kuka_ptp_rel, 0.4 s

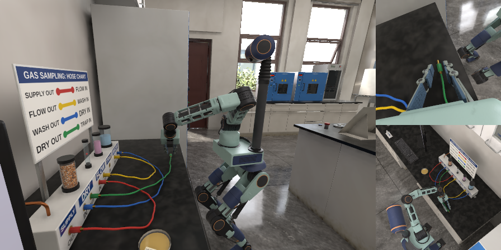R joints -76 58 -75 105 20 68 97, 430 39 44, -11 -61 -79, -98 18 -1, 32. Torso joints 213. Base. Camera 589 999 456, -25 -93 -25, -97 26 2

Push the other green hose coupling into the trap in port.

PTP_REL {A1 -0.19, A2 0.50, A3 0.71, A4 0.15, A5 0.33, A6 -0.63, A7 0.17}
